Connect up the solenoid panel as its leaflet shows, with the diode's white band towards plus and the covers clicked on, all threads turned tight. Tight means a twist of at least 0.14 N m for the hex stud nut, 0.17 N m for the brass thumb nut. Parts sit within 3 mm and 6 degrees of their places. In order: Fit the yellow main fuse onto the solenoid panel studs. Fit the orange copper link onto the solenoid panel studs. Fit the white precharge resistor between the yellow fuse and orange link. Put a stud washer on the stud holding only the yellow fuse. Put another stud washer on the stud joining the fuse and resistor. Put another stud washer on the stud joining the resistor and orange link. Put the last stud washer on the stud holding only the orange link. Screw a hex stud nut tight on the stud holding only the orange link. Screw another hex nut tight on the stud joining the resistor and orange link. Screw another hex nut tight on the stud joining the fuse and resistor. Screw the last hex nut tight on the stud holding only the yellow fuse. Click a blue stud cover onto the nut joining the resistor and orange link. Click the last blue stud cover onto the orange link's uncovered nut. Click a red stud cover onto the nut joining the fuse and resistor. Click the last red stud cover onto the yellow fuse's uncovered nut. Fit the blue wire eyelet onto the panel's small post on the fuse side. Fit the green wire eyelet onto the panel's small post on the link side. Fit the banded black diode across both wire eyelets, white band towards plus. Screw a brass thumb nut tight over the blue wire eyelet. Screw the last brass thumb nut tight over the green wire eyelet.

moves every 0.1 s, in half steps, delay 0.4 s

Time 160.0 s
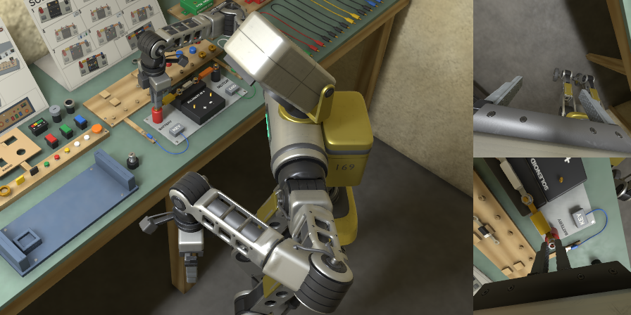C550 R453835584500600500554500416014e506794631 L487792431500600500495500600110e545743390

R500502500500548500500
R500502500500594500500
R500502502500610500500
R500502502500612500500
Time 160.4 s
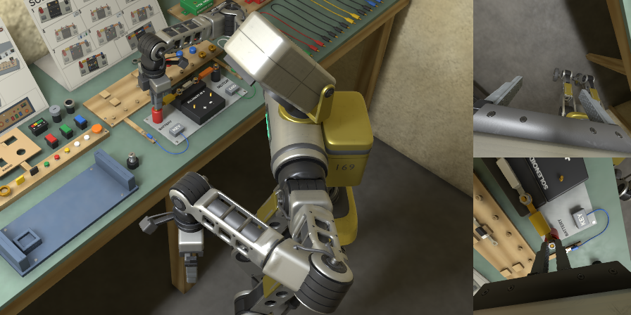C550 R453836584500600500554500416014e506794632 L487792431500600500495500600110e545743390

R500502502500614498500
R500502502500614498500
R500502502500612500500
R500502502500612500500
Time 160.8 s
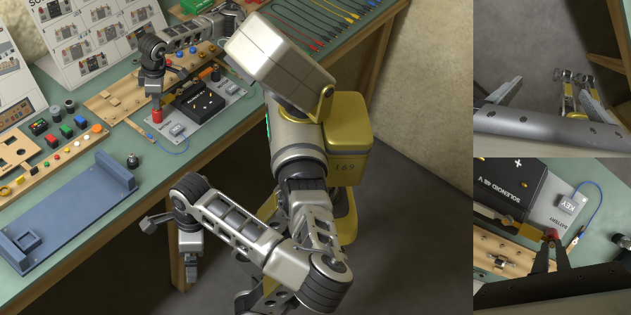C550 R453836584500600500490500400014e506795631 L487792431500600500495500600110e545743390

R500502502500612500500
R500502502500614500500
R500502502500614500500
R500502502500612500500
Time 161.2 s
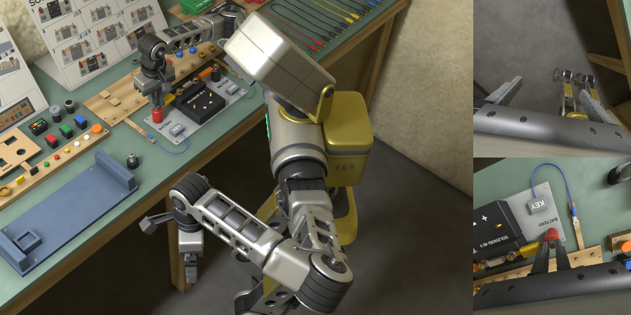C550 R453836584500600500419500442014e506796631 L487792431500600500495500600110e545743390

R500502502500612498500
R500502502500612498500
R500502500500614500500
R500502500500614500500e501488504
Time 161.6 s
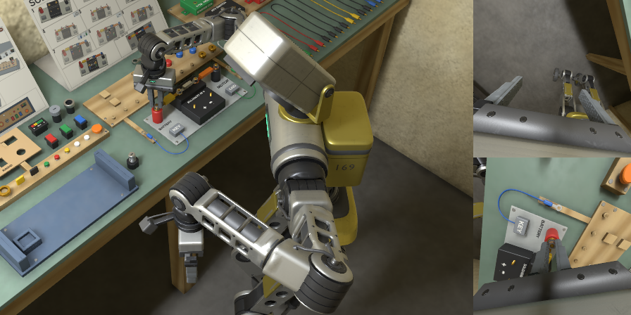C550 R453836584500600500403500523014e506797631 L487792431500600500495500600110e545743390

R500502500500612498500
R500502502500612498500
R500502500500612500500
R500502500500614500500
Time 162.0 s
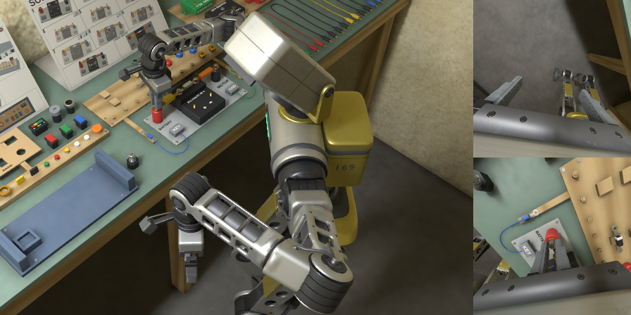C550 R453836584500600500454500589014e506799630 L487792431500600500495500600110e545743390

R500502500500614500500
R500502500500604500500e501490504
R500502500500564500500
R500502500500524500500
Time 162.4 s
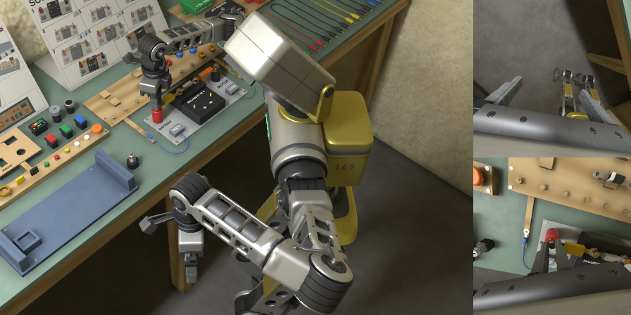C550 R453836584500600500536500593014e506798630 L487792431500600500495500600110e545743390

hold
hold
R500500500500494498510
R500498500500484500505
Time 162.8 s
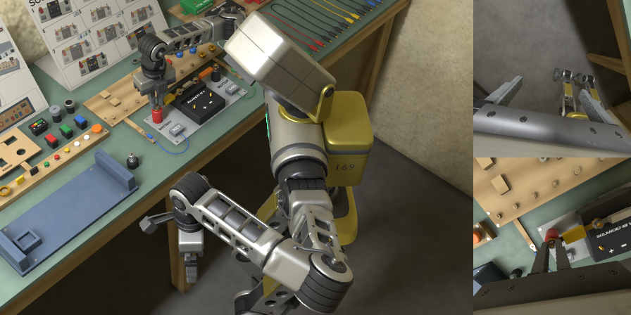C550 R453836584500600500583500556014e506797630 L487792431500600500495500600110e545743390

R500498500500448500500
R500500500500408500500
R500500500500390500500
R500500500500388500500
